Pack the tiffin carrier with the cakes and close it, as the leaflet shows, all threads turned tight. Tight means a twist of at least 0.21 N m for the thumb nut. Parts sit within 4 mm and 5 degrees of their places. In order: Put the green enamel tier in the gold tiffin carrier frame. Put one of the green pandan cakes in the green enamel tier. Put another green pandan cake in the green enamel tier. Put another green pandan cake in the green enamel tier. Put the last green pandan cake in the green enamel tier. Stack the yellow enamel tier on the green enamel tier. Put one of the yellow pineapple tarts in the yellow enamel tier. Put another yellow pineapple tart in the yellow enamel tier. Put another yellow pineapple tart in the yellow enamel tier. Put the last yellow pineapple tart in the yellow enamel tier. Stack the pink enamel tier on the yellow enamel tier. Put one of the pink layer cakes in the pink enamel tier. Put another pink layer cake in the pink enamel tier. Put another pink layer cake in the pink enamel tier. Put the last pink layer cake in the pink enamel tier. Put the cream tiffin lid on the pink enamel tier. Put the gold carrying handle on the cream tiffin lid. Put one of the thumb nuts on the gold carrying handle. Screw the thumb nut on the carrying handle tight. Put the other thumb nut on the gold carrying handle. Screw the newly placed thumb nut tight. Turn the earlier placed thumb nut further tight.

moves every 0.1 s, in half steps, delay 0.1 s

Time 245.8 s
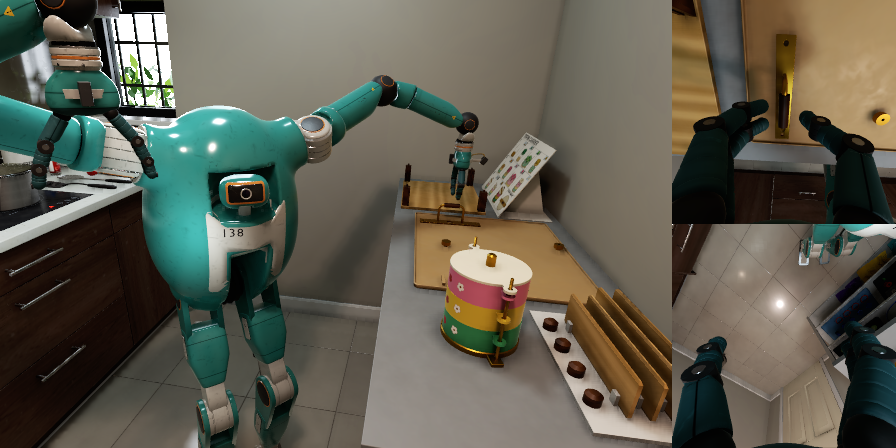C519 R410536405500600501582500557126t500425646i512574647m488574647e343510406 L606595594500600500486500401034t500526646i512475647m488475647e535514590

L500502500
L498518499
L498536499499502502500
L498542499
L500538500
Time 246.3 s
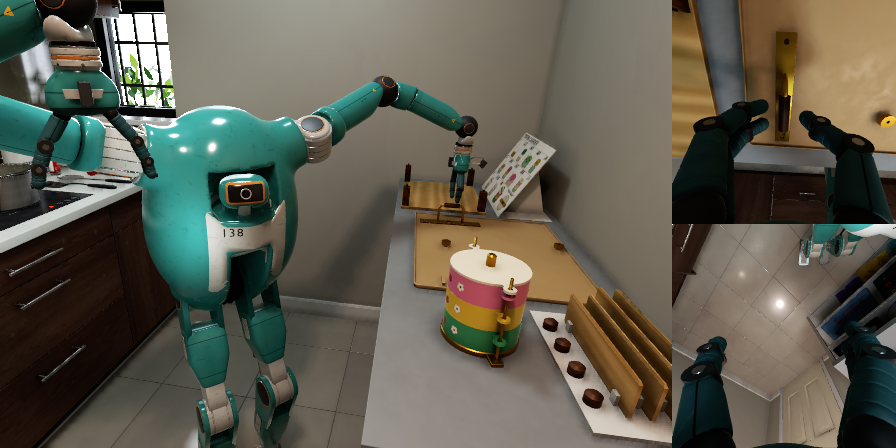C519 R410536405500600501582500557126t500425646i512574647m488574647e343510406 L606599594500600500486500401034t500526646i512475647m488475647e536515590

L498524499
hold
L500500500
hold
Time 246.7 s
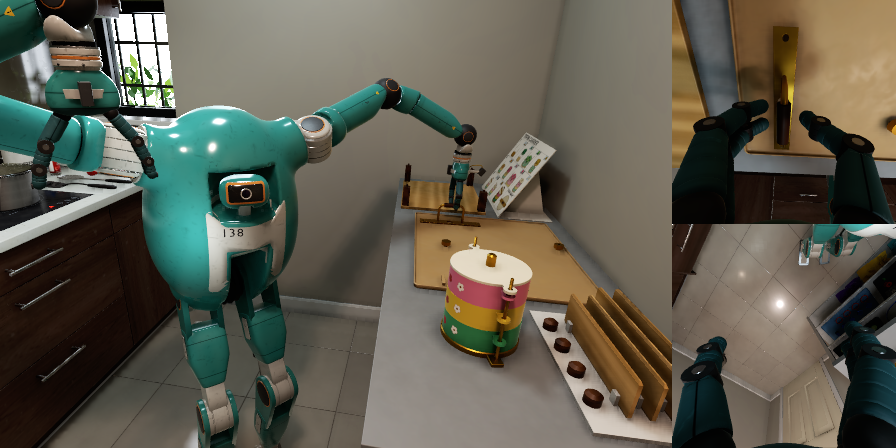C519 R410536405500600501582500557126t500425646i512574647m488574647e343510406 L606604594500600500485499401034t500526646i512475647m488475647e538516588

Lt500496500i500504500m500504500
Lt500495500i500506500m500506500
Lt500495500
Lt500495500i500506500m500506500
Lt500495500i500506500m500506500
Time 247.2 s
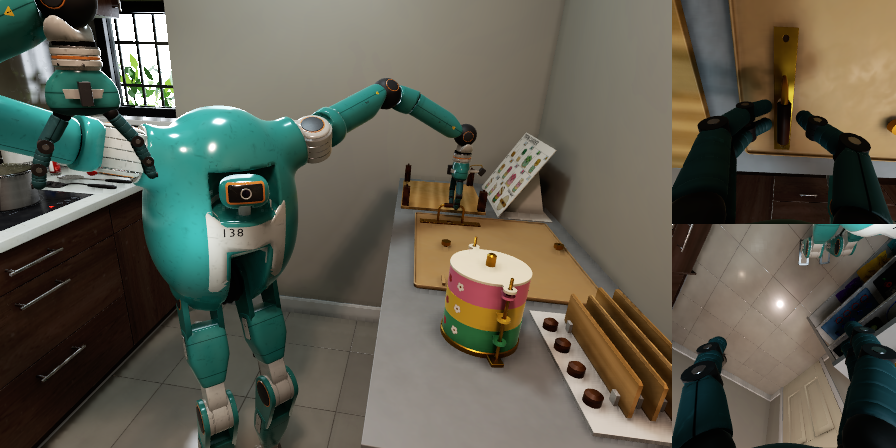C519 R411536405500600501582500557126t500425646i512574647m488574647e343510406 L606604594500600500485499401025t500522646i512480647m488480647e538516588

Lt500495500i500506500m500506500
Lt500495500i500506500m500506500
Lt500495500i500506500m500506500
Lt500497499i500503499m500503499
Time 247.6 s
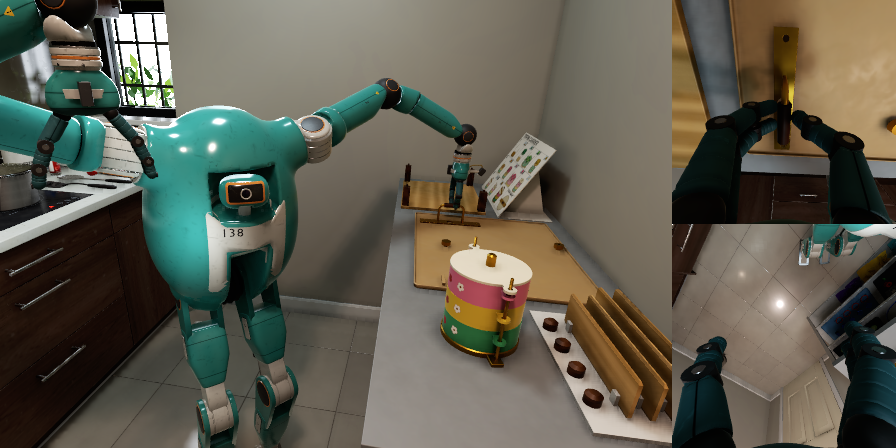C519 R411536405500600501582500557126t500425646i512574647m488574647e343510406 L606604594500600500485499401014t500516646i512485647m488486647e538516588

Lt500489495i500509496m500509496
Lt500482491i500514493m500514493
Lt500479489i500516492m500517492
L501498498i500516493
L499476495500496500500t500479490i500516493
